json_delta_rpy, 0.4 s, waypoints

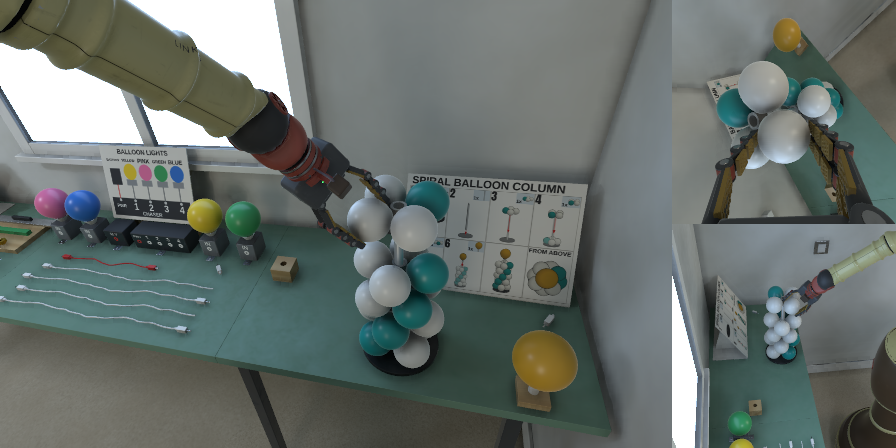R 646 33 394, 54 -19 -82, -81 16 -56, 78. Camera 192 -329 822, 57 56 -60, 63 -77 -10

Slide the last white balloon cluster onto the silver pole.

{"arm": {"position": {"x": -1.4, "y": -0.3, "z": -23.7}, "rotation": {"roll": 0.0, "pitch": -0.1, "yaw": 0.0}, "grip": 0.53}}
